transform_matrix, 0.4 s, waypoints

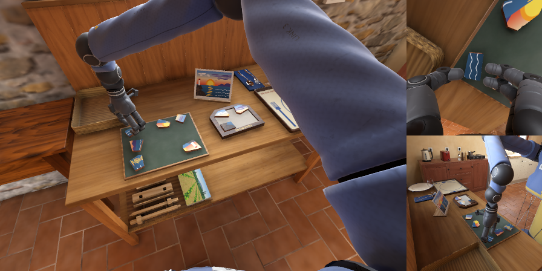R 720 281 42, 0 0 -100, -65 -76 0, 40, tips 0 -32 159, 15 30 160, -15 30 160. Camera 136 -5 627, 66 -4 -75, -5 -100 0
matrix: 0.764 -0.645 -0.004 0.720 -0.645 -0.764 0.001 0.281 -0.004 0.002 -1.000 0.042; gripper: 0.040; thumb: 0.000 -0.032 0.159; index: 0.015 0.030 0.160; middle: -0.015 0.030 0.160

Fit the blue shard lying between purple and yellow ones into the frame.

matrix: 0.758 -0.652 -0.005 0.721 -0.652 -0.758 0.001 0.279 -0.005 0.003 -1.000 0.021; middle: -0.015 0.031 0.160
